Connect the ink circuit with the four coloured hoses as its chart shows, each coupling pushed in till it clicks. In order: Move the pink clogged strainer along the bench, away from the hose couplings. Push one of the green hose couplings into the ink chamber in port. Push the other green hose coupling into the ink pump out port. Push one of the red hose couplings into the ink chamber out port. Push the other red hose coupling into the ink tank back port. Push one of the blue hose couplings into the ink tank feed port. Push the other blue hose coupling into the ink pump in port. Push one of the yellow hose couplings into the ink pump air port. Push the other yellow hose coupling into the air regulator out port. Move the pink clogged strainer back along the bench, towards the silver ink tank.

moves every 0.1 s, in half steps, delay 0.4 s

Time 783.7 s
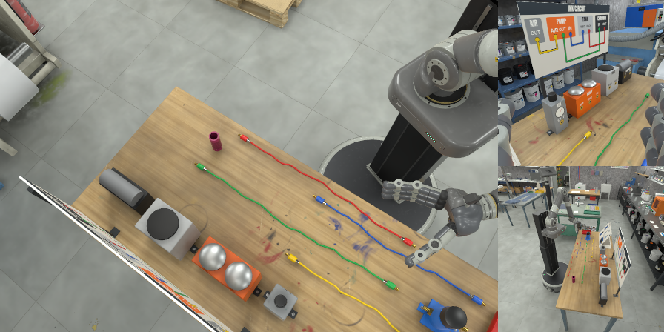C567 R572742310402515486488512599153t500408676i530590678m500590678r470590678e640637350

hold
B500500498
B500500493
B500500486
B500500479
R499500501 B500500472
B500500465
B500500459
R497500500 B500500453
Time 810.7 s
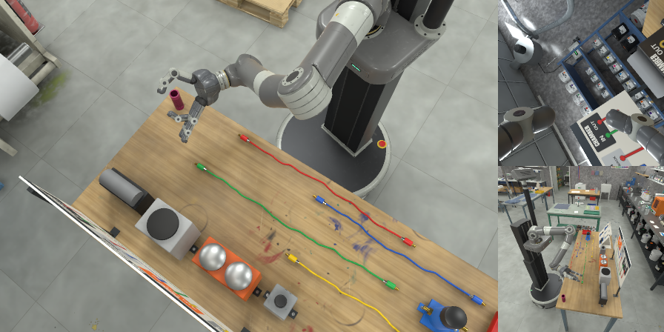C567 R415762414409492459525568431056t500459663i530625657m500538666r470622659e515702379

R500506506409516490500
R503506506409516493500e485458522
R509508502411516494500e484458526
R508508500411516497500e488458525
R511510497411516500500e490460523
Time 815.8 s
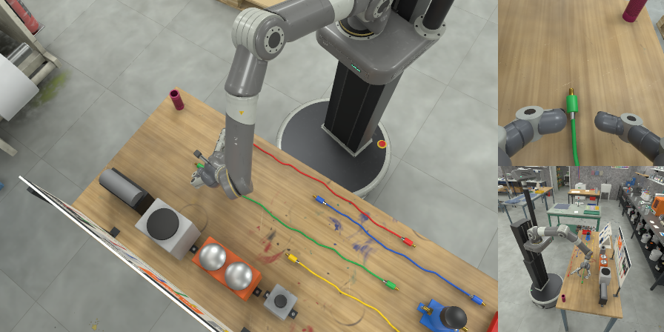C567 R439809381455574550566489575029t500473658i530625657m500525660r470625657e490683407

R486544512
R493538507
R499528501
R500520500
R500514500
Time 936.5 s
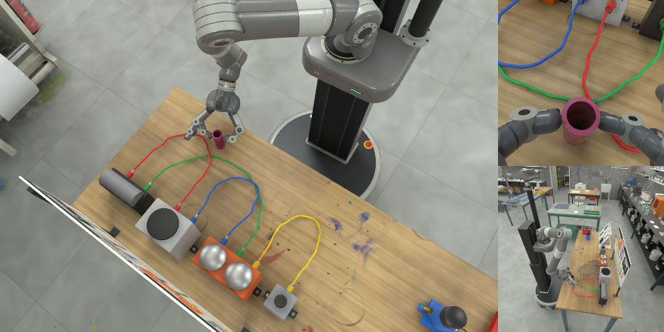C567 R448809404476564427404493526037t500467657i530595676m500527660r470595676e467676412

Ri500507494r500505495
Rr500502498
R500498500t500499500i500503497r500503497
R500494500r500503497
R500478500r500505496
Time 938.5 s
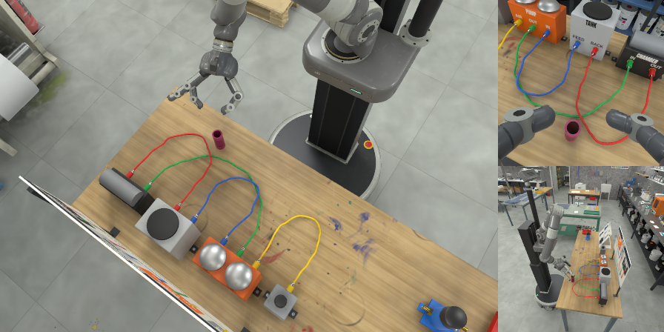C567 R450767410475564428404493527056t500459664i530622659m500538666r470623658e494639415

hold
hold
hold
hold
hold
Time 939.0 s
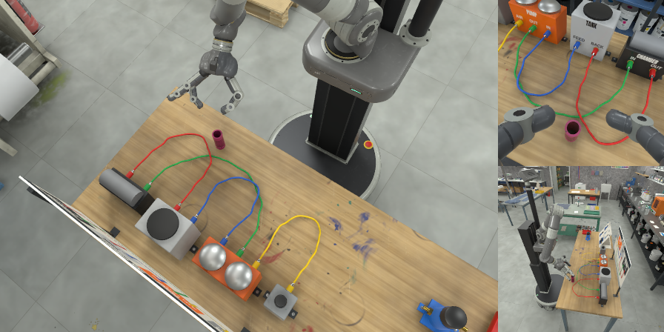C567 R450767410475564427404493526056t500459664i530622659m500538666r470623658e494639415

hold
hold
hold
hold
hold
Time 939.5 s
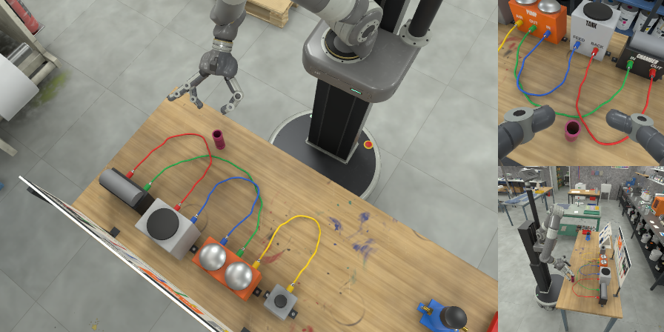C567 R450767410475564427404493526056t500459664i530622659m500538666r470623658e494639415

done
